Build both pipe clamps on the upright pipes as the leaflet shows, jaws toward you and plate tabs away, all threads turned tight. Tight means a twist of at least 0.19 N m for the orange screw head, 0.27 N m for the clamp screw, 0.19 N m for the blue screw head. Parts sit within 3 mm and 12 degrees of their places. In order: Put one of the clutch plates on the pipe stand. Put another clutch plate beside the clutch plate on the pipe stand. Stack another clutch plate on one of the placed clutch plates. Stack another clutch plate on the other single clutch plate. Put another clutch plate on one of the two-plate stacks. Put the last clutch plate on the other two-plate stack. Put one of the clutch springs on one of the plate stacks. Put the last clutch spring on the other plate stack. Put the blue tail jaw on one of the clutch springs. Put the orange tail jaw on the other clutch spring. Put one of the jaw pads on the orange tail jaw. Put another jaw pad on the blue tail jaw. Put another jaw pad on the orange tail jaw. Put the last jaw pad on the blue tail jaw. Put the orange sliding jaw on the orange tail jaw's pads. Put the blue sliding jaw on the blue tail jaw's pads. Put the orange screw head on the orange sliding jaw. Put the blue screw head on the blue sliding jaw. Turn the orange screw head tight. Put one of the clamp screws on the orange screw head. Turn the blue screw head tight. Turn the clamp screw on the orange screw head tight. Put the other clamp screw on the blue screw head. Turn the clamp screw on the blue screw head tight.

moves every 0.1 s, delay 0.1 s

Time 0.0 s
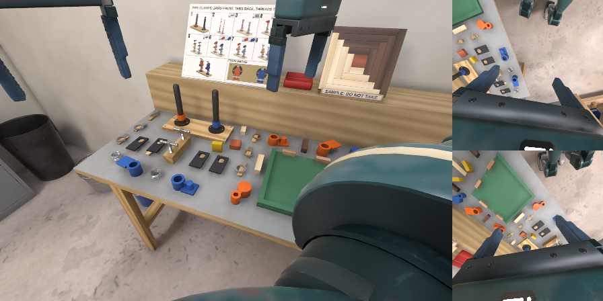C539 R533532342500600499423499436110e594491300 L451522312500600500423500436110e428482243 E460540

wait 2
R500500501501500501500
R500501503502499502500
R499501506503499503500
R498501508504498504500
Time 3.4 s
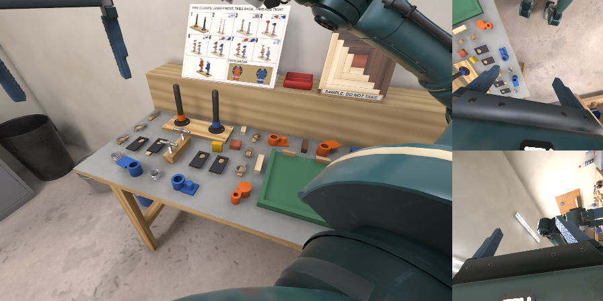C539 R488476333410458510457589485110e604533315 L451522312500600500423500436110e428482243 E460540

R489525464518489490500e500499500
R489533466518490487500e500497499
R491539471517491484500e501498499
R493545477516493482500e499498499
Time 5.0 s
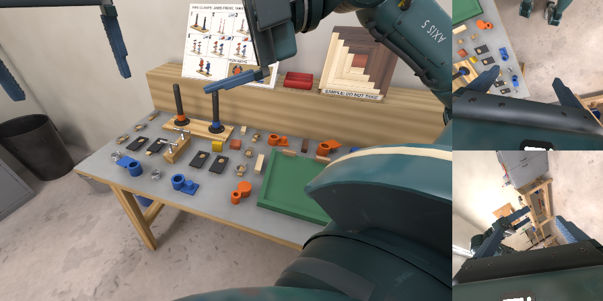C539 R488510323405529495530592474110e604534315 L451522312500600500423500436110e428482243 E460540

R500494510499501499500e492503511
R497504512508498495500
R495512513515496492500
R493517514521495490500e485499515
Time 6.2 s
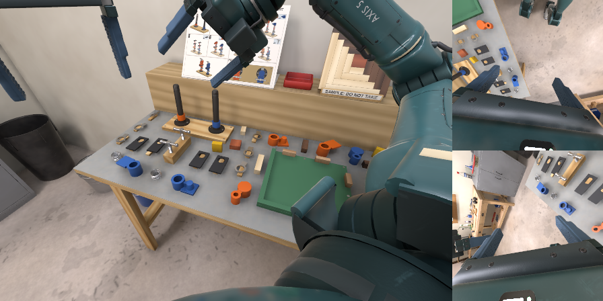C539 R484526342428568514564556552110e588528331 L451522312500600500423500436110e428482243 E460540

R504508515517494486500e493488503
R505506514515494487500e493488502
R505505513514495488500e494489501
R505504513513496489500e495491501
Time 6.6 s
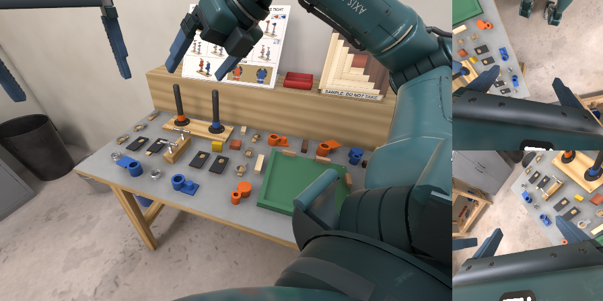C539 R486529348440576524567531567110e585524331 L451522312500600500423500436110e428482243 E460540

R505502511511496490500e495492501
R505501510509497491500e496491500
R505501509507498492500e497491499
R504500507506498493500
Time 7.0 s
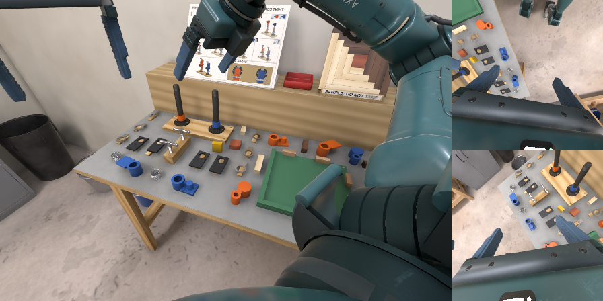C539 R488530353451580534566508575110e583519332 L451522312500600500423500436110e428482243 E460540

R503500505505498495500
R502500503503499497500
R501500502502500498500
R501500501501500499500
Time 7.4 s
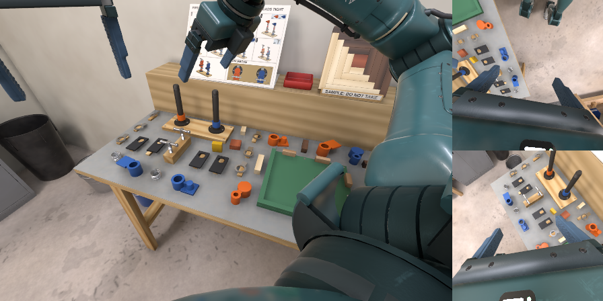C539 R489530355455581538565500576110e582518332 L451522312500600500423500436110e428482243 E460540

hold
hold
hold
B501500498
B502502492
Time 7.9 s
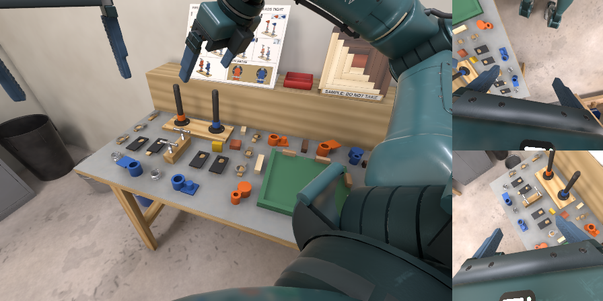C539 R490530355455581538565500576110e582518332 L451522312500600500423500436110e428482243 E460540

B505504483
B508507473
B511509464
B513511456
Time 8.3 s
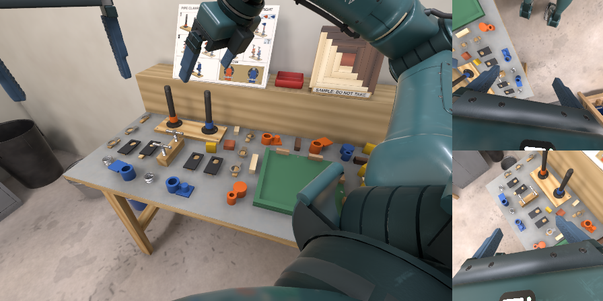C539 R490530355455581538565500576110e581518333 L451522312500600500423500436110e429482242 E460540

B516513448
B518514440
R499500500 B520515434
B522516429
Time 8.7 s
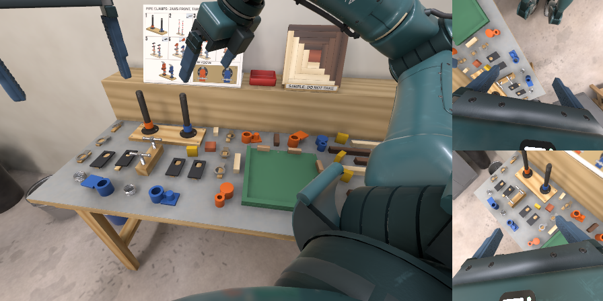C539 R490530355455581538565500576110e582518332 L451522312500600500423500436110e428482243 E460540

B523517427
B524518423
B525519420
B525519420
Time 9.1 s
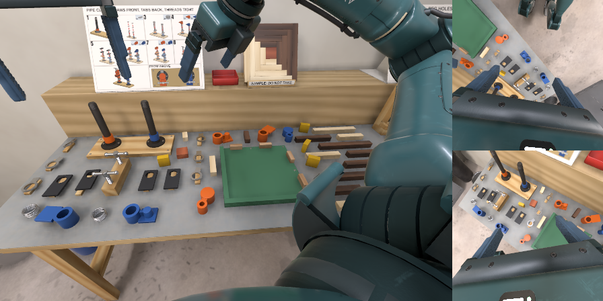C539 R489530355455581538565500576110e582518332 L451522312500600500423500436110e428483243 E460540

B525518420
B524517423
B523517426
B521516430
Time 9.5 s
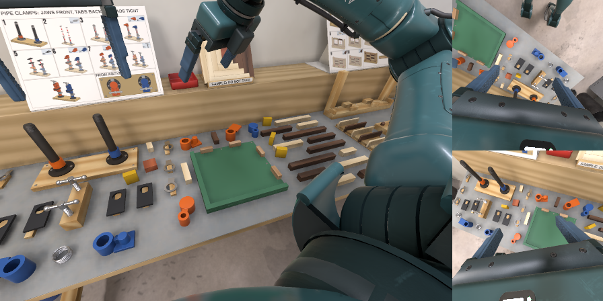C539 R489530355455581538565500576110e580518334 L451522312500600500423500436110e429482240 E460540

B520515435
B518514440
B516513447
B514511455
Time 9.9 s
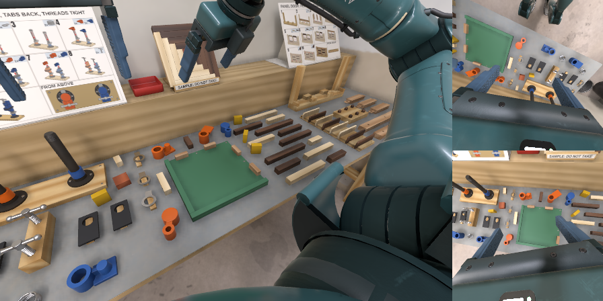C539 R490530355455581538565500576110e581518333 L451522312500600500423500436110e429482241 E460540

B511509464
B508506473
B505504482
B502502491
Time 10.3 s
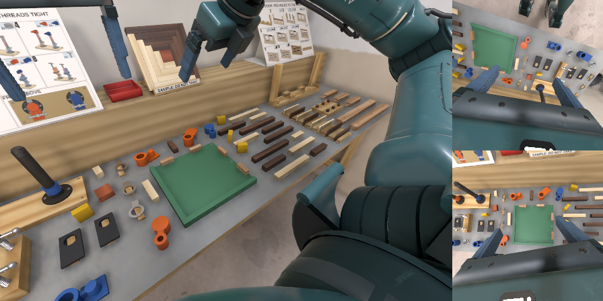C539 R489530355455581538565500576110e582518332 L451522312500600500423500436110e428482243 E460540

B506504498
B517511501
B530519501
B539524501
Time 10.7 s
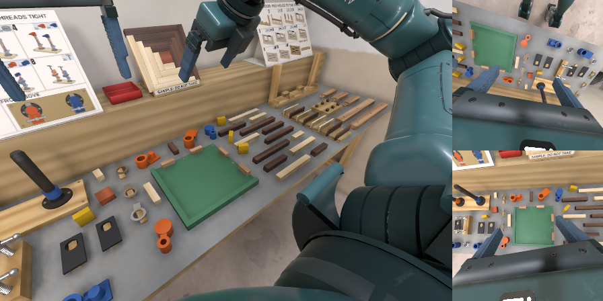C539 R489530355455581538565500576110e583518331 L451522312500600500423500436110e429482242 E460540

B539524501
B531519500
B518511500
hold
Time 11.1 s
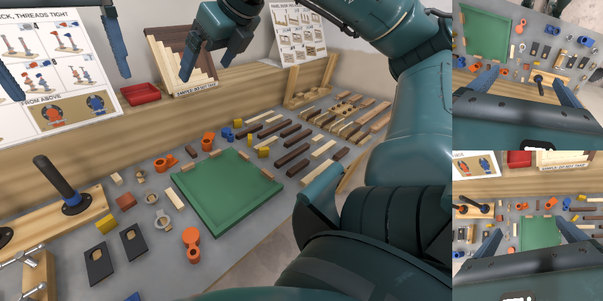C539 R490530355456581538565500576110e583517331 L451522312500600500423500436110e429482242 E460540

hold
hold
hold
hold
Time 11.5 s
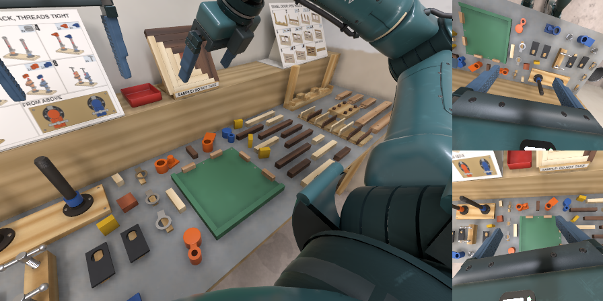C539 R489530355455581538565500576110e582518332 L451522312500600500423500436110e428482243 E460540

hold
hold
E508501
E532504
E565507
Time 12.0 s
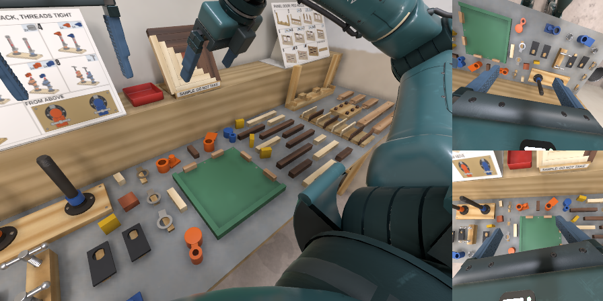C539 R492530355456581539566500575110e584518330 L452522313500600500422500437110e429482244 E461540

E596511
E613513
E612513
E593510
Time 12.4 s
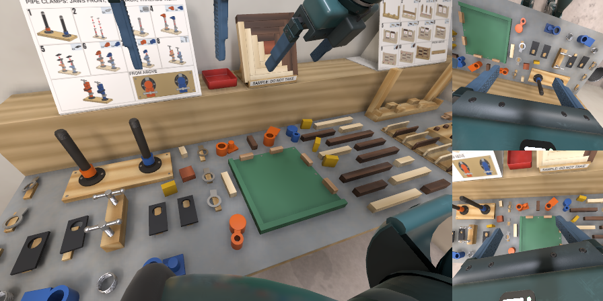C542 R542529349475581553590500543110e617517290 L489521326500600500404500473110e440481272 E485542

E559506
hold
hold
hold
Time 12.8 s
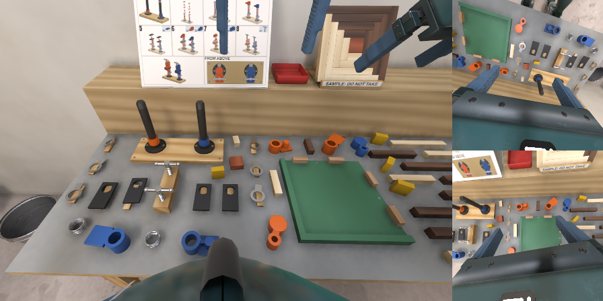C544 R572529335489581558598500518110e629516258 L515521326500600500400500498110e453481286 E500544

hold
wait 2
R493511505501501500460 L489508503498492498460
R486523511501502500460 L477516507497483497460
R479532516501503500460 L467521511496477496460
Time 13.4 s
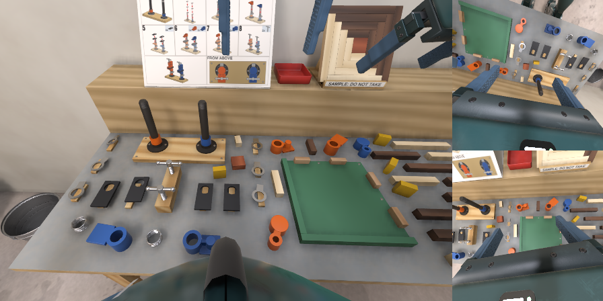C544 R570532336490580559599500516104e628516260 L512523326502600498400502491105e447481288 E500544

R477537518502503500460 L464524512495474495460
R476540518502503500463 L463525512495473494462e460504500
R476540518502504501500 L462525513495472494500e461504497
R475540519503504501500 L462525513495472494500
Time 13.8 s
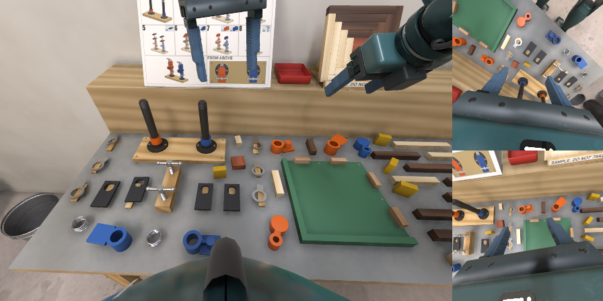C544 R560548343494579561599499511068e624516269 L496534331511599494412507453069e430483288 E500544

R475540519503503500500e483498528 L462526514496472494500
R476540519502503500500 L462526514496472494500
R476539519502504501500 L462525514497472494500
R475540518502504501500 L462525514497473494500e462519496
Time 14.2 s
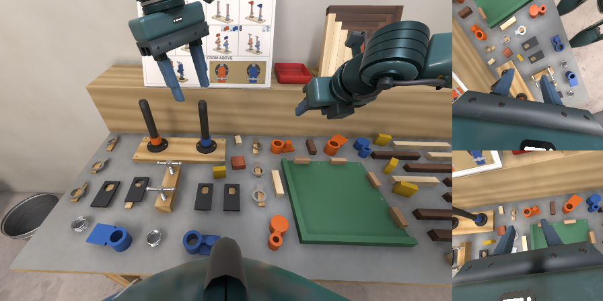C544 R550566352497577564600499505053e615517283 L480545337524597495441510420053e414488286 E500544

R476540518502503500500 L463525514497473494500e459527497
R476540519502503500500 L462525515498472493500e460530495
R476539519502504501500 L462525515498473493500e464528491
R476539518503504501500 L461525515498473494500e466529489
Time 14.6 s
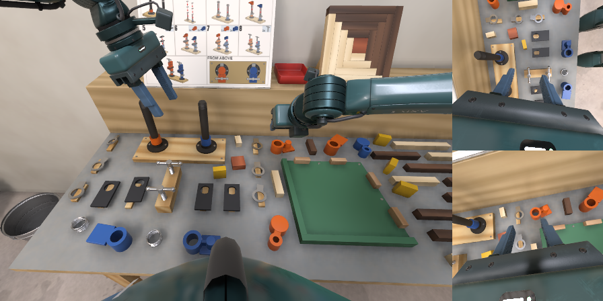C544 R539584360501575566600500500053e603524296 L463556344534594503481510402053e396500283 E500544

R477538518503503500500 L461526516499472494500e468530487
R481532515502503500500 L461525516500472493500e472528485
R486523510 L461525516501472493500e475527484
R493511505 L461525516501472494500e478526484
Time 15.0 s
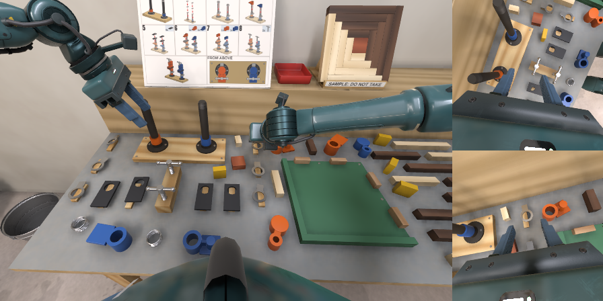C544 R531598367503573568600500495053e594531303 L448566350539591516519509402053e386510279 E500544

R498503502 L460525516502472494500
L460525517503473494500e483522483
L459525517504473494500e485522484
L458526517505472495500e487521484
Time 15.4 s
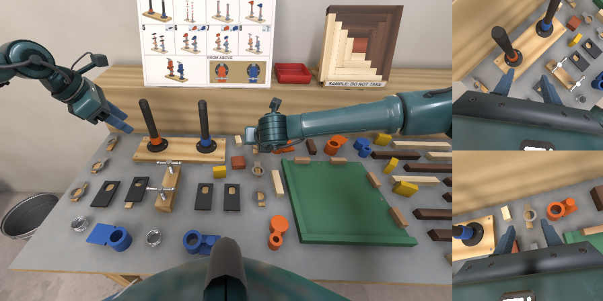C544 R529601369504573568600500495053e591533305 L428579358536586537562507422053e376523270 E500544

R500500500500501500500 L459525516505472495500e491517488
L459524516505472495500e493515490
L458524516506472495500e495514493
L458525516506472494500e497511496
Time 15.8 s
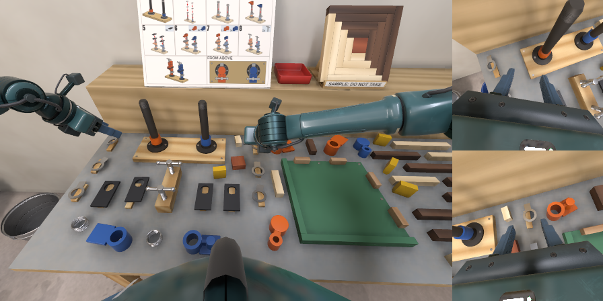C544 R529601369504573568600500494053e591533305 L412589364525580554587506451053e373528266 E500544

L459525515505473494500e499510500
L465520512504477496500e501508504
L474515509503482497500e502504505
L485508505502490498500
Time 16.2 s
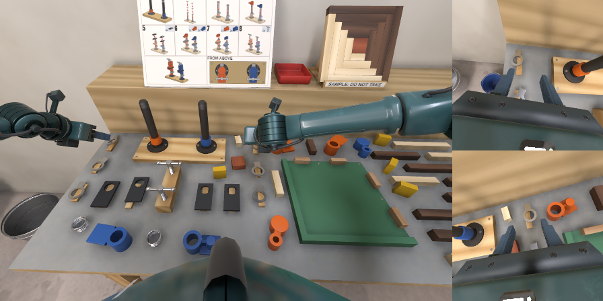C544 R529601369504573568600500494053e591533305 L395599370507574566599501488053e373533266 E500544

hold
hold
hold
L500502506498494498500
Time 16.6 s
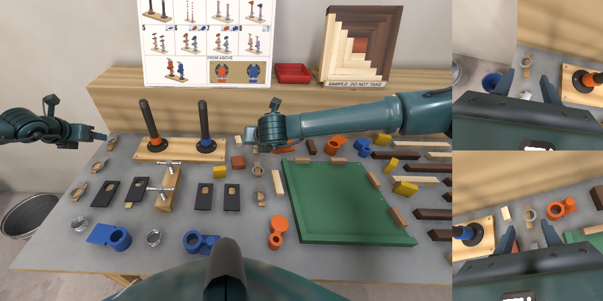C544 R529601369504573568600500494053e591533305 L391601372502573568600500497053e373533267 E500544

L499504512495489496500
L499505514494487495500
L499505515494486495500
L498505515494487495500
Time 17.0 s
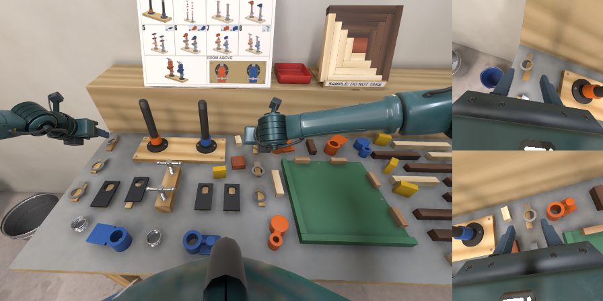C544 R529601369504573568600500494053e591533305 L390603376497577564599495511053e376533273 E500544

L498505515494487495500
L499505515495486495500
L500504514495486495500
L499504513495487496500
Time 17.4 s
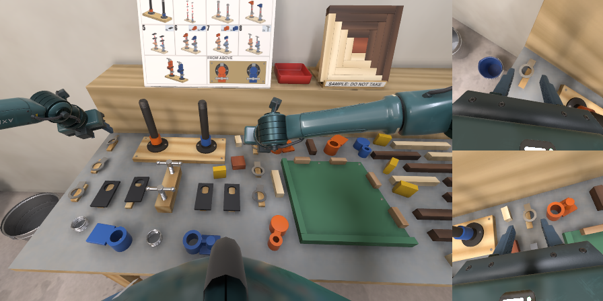C544 R529601369504573568600500494053e591533305 L390605383490583554593488535053e384534285 E500544

L499504512495489496500
L500503507
L500501502499498499500
hold
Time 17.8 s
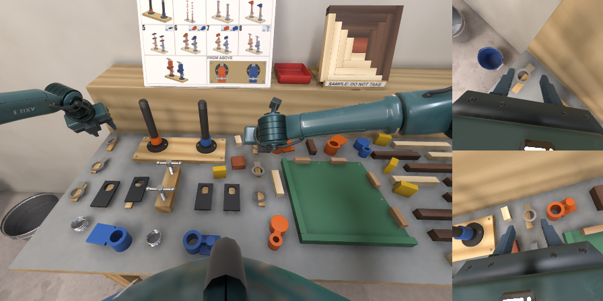C544 R529601368504573568600500494053e591533305 L389606387488587548587486547053e389535290 E500544

hold
L499510501501500501500
L499521502
L499524502
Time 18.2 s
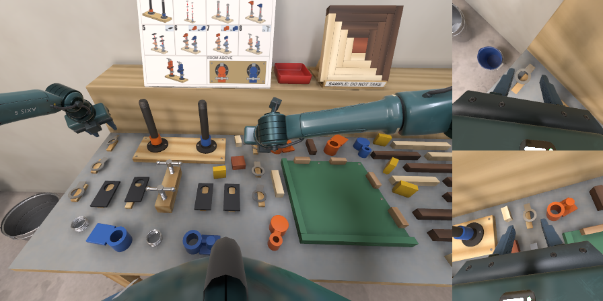C544 R529601369504573568600500494053e591533305 L389608387487587548587486547053e389536291 E500544

L500520502501500501500
L499516501
L500512500
L500507500
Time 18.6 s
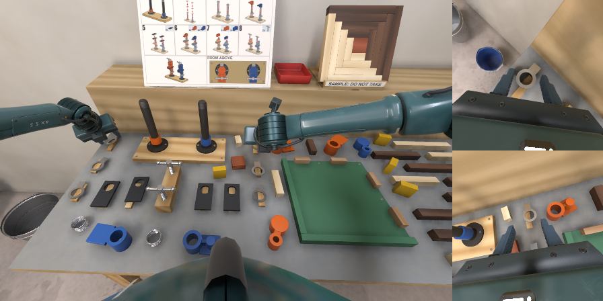C544 R529601369504573568600500494053e591533305 L389618388486586549587487547053e392541293 E500544

hold
L500501500500501500489
hold
hold
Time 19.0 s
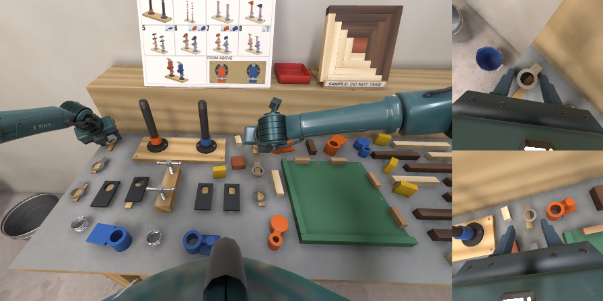C544 R529601369504573568600500494053e591533305 L389619388486586549588487547048e392541293 E500544

hold
hold
L500501501500500500496
hold
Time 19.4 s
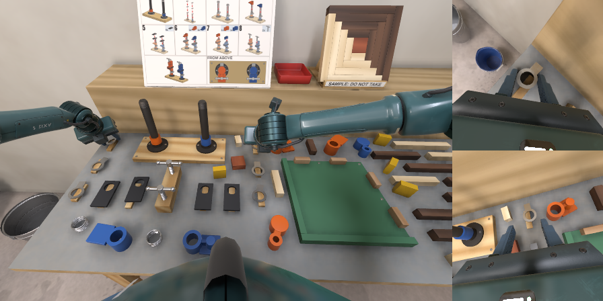C544 R529601369504573568600500494053e591533305 L389619388487586549588487546042e392541293 E500544

hold
L500501500500500500492
hold
hold
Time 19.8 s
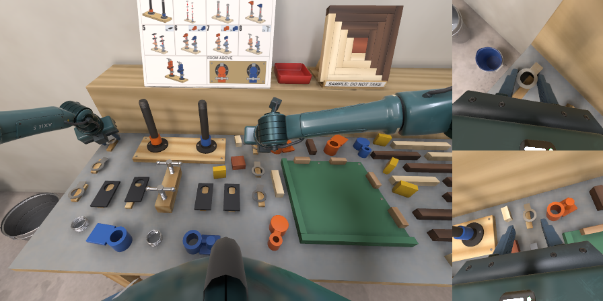C544 R529601369504573568600500494053e591533305 L389619388486586549588487546041e392541293 E500544

L499501499500500500504
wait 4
L500485500
Re500499500 L501469499e495481496
L510456499501499501500
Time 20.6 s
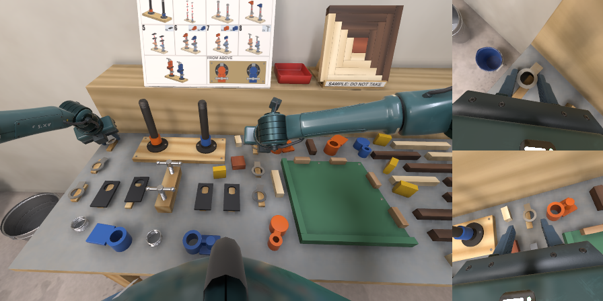C544 R529601368504573568600500494053e591533305 L389617388486586549588487547041e391540292 E500544

L519454497501499503500
L527454496502499505500
L531456494503499506500
L534457493503498507500
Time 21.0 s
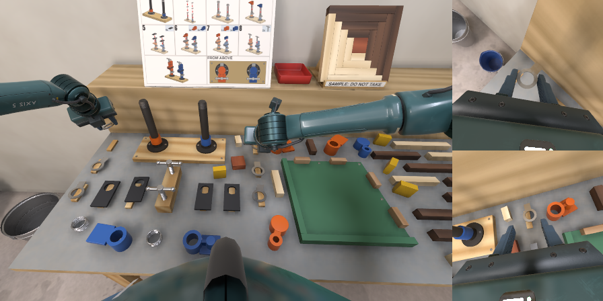C544 R529601369504573568600500494053e591533305 L396597387482584551587490547041e389529290 E500544

L534459494503498507500
L535459494503499507500e513474504
L535460494503499507500
L538463493503499508500
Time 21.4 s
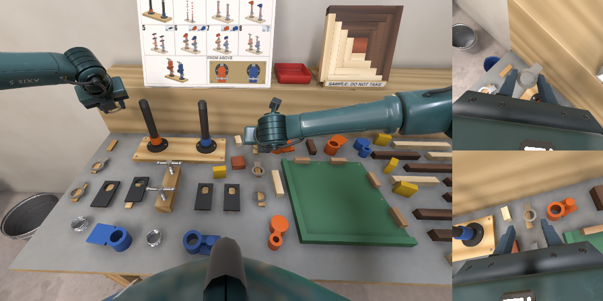C544 R529601369504573568600500494053e591533305 L411579384472579555587497549041e393518290 E500544

L539469493502499508500
L535479493501499509500
L529490494501499508500
L516497497501499505500
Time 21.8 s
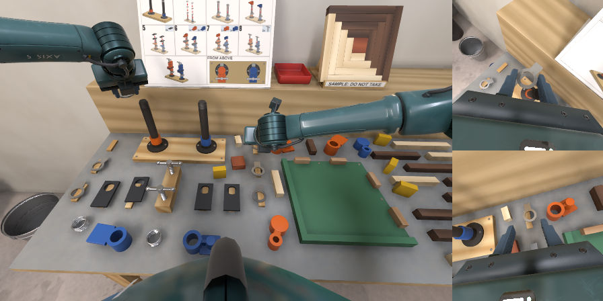C544 R529601369504573568600500494053e591533305 L429565380460572557586508551041e404508295 E500544

hold
hold
L500500500
hold
